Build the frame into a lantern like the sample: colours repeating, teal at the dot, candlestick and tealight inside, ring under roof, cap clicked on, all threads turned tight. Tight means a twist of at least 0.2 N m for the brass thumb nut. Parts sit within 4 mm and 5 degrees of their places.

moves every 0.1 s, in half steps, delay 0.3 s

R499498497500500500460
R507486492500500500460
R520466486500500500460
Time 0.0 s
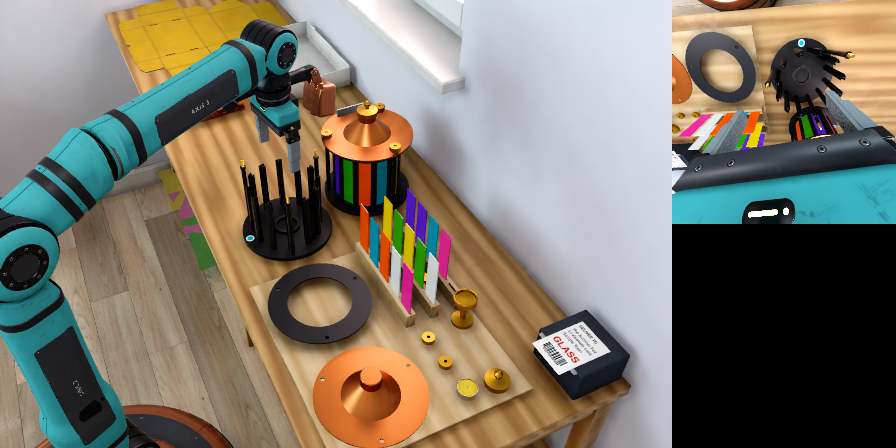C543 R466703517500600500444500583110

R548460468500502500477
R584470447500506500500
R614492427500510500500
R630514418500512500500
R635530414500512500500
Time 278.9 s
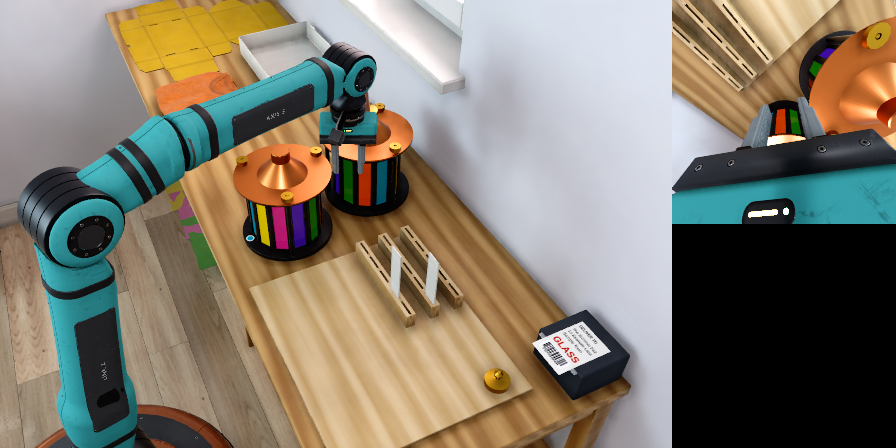C543 R504717516499600501400499502038

R596516357498492499500
R595518359498492499500
R597518360498492499500
R597518360498492499500
R597520360498492499500
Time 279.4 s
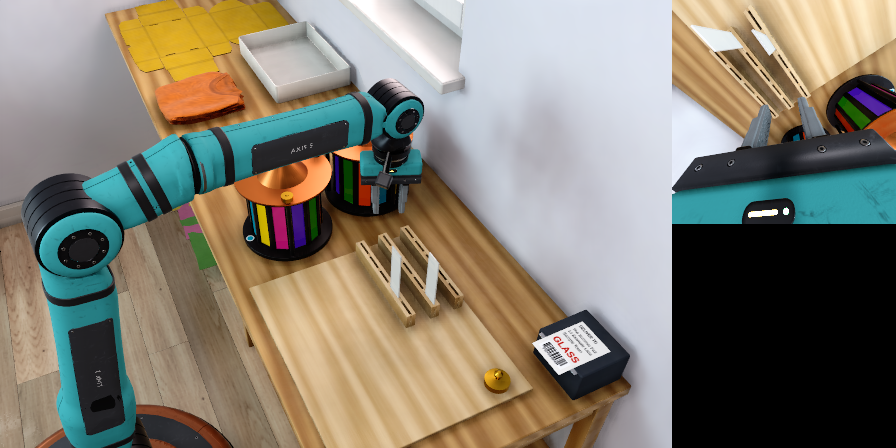C543 R524721488499600501400499496038

R597524360498492499500
R595530359498492499500
R594536360498490499500
R594544365498490499500
R592554368499492497500
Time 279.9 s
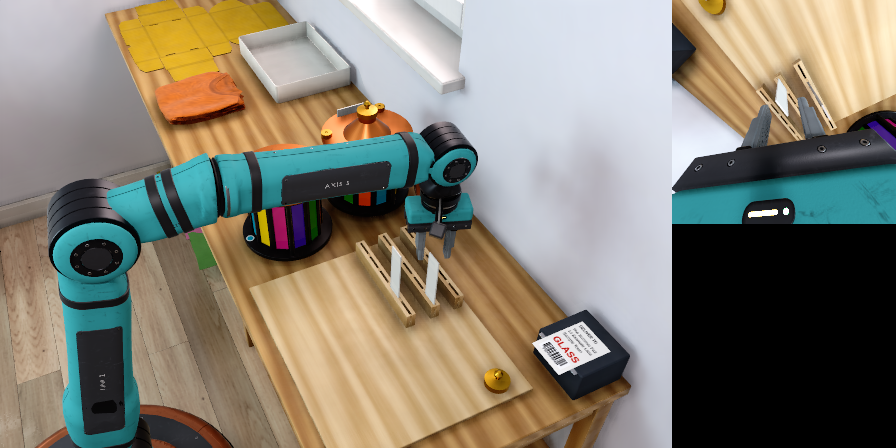C543 R543725461499600501400499491038

R587570372498492499500
R580586380498492499500
R566598402
R549606427498494499500
R529594457
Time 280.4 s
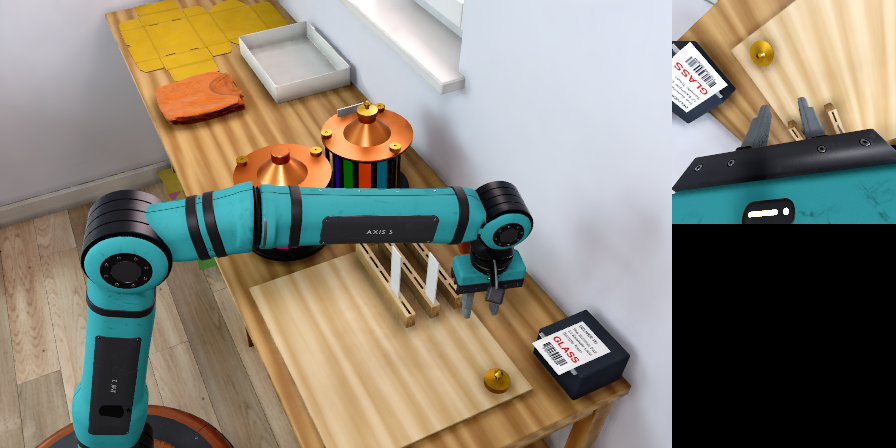C543 R561737435499600501401499485038

R515578478
R505548491
hold
hold
hold
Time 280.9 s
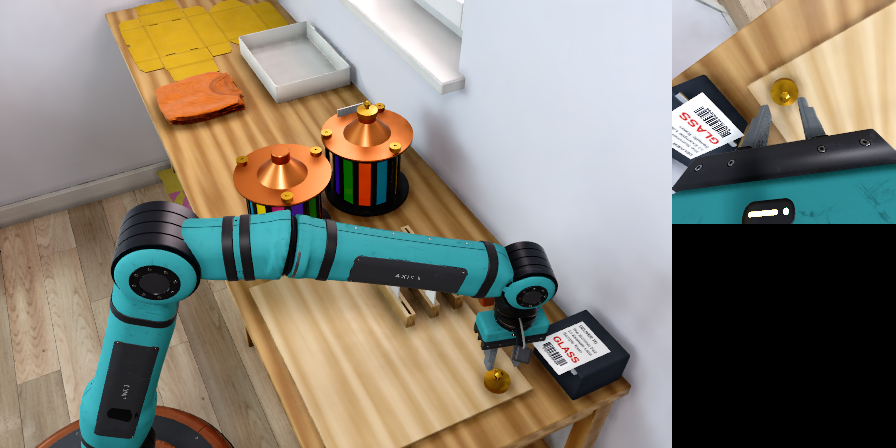C543 R568754425499600500402499482038

hold
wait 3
R495498504
hold
hold
hold
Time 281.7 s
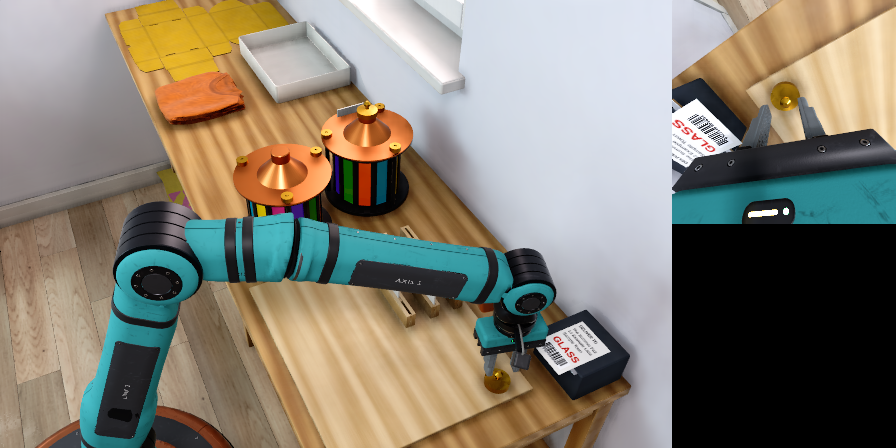C543 R568756425500600500402500482038

R497496501
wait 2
R497502498
R497510498
R497528498
R497540498
R497536498
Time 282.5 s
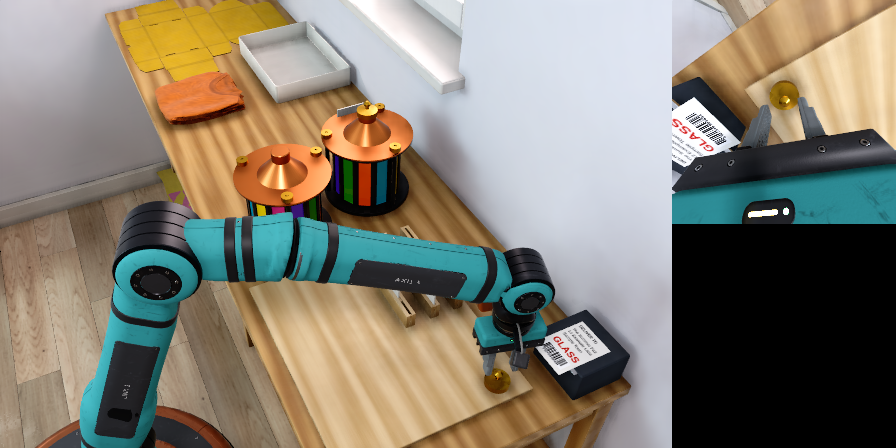C543 R567756425500600500402500482038

hold
hold
hold
hold
R497496501500500500462
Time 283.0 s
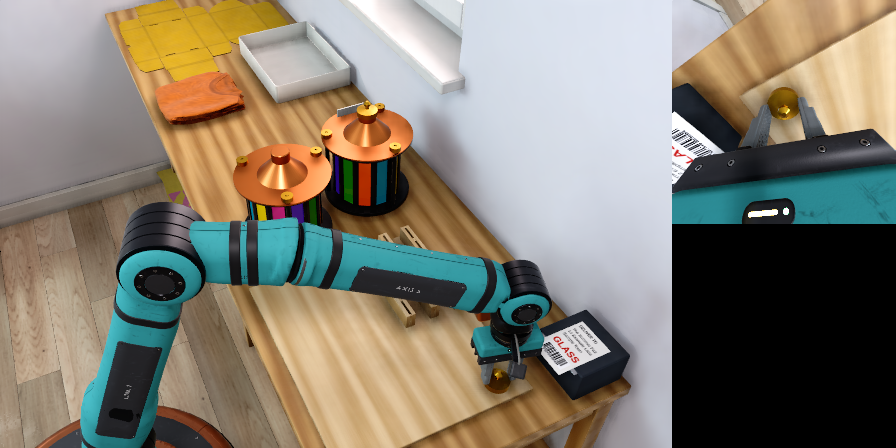C543 R567762425500600500402500482038

hold
hold
hold
R499494502
R496474502
R494448506
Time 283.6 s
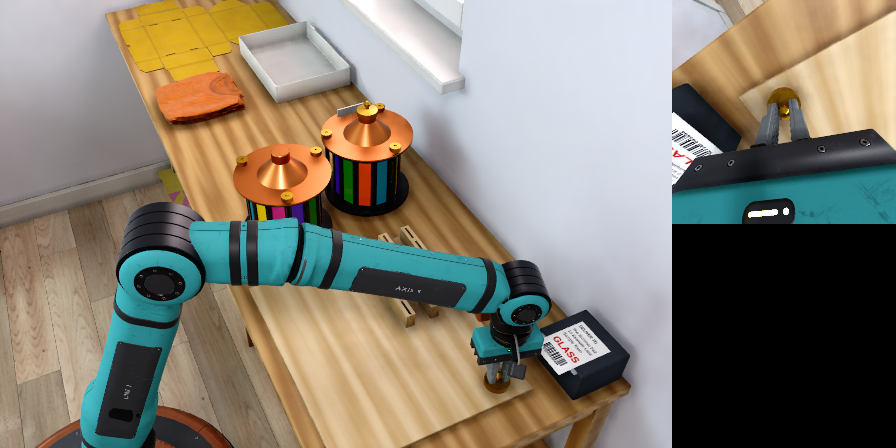C543 R567762425499600500402499482015

R476416521
R458394541
R436388563
R422392580
R412404590
